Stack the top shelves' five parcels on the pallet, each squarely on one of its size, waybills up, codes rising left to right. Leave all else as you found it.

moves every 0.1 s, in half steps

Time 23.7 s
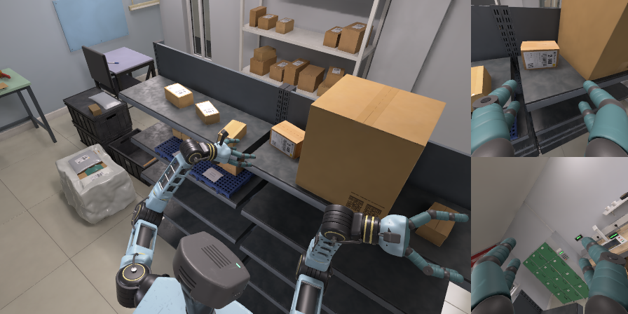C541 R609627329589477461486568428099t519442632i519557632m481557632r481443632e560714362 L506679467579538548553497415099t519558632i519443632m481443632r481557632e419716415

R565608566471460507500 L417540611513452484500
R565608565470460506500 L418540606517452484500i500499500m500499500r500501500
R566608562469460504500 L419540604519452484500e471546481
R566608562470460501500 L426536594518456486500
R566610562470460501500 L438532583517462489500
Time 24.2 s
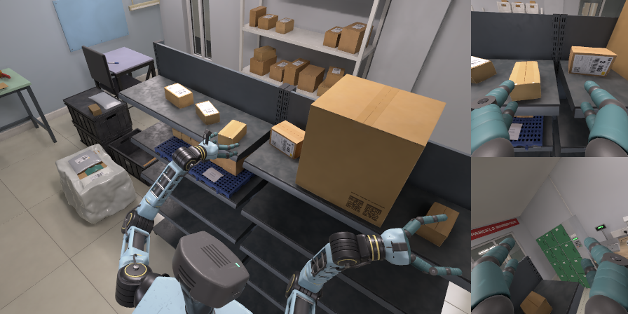C541 R623649344596474493507550414102t519441631i519559631m481559631r481441631e555737356 L489687490562524575577498436102t519559631i519441631m481441631r481559631e411724411

R567610564471460499500 L460522555512474493500
R567610564471460497500e503592421
R567610564472460494500e513588409
R566608562471458492500
R564604558470458495500
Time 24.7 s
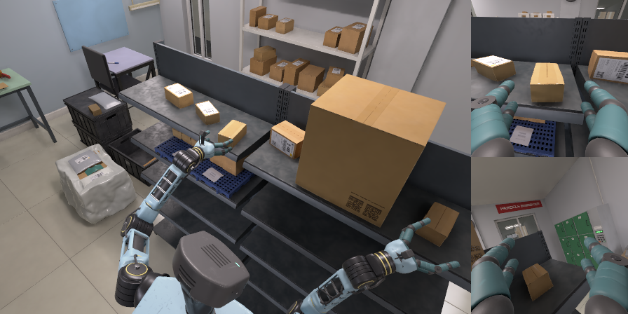C541 R636671359593473525533530411102t519441631i519559631m481559631r481441631e555756340 L484690498554518582584498445102t519559631i519441631m481441631r481559631e410727410

R561594555469458497500
R554578549467462504500
R545560542465464510500
R533540534465466514500e579484445
R523524525463470519500e583468460
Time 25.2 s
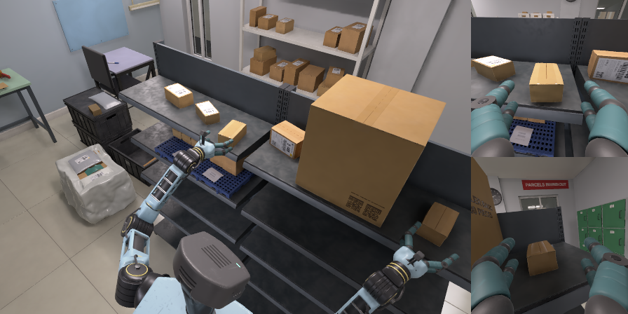C541 R647687370583484554556512418102t519441631i519559631m481559631r481441631e566761323 L484690498554518582584498445102t519559631i519441631m481441631r481559631e410727410

R516508517462472524500
R512500513462476524500
R507496508464478523500
R507494506469480519500
R503494501479486513500
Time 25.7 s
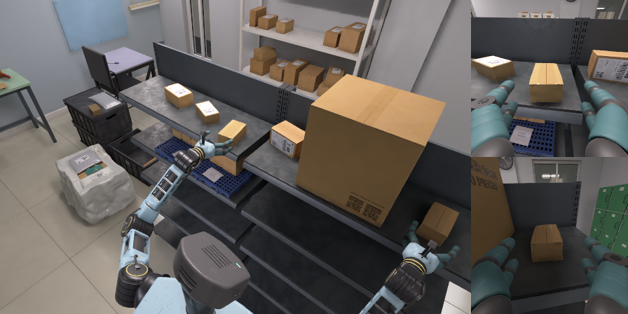C541 R649689374572512568568502427102t519441631i519559631m481559631r481441631e581751320 L484690498554518582584498445102t519559631i519441631m481441631r481559631e410727410

R500496500
hold
hold
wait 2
R497498499 L497498499
R495498498
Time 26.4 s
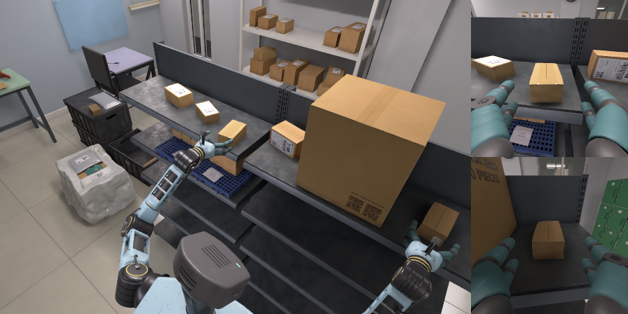C541 R650689374570517569571500429102t519441631i519559631m481559631r481441631e584749320 L484690498554518582584498446102t519559631i519441631m481441631r481559631e410727410

hold
hold
hold
hold
R499498498 L509514522500496500500
L523530547503494501500
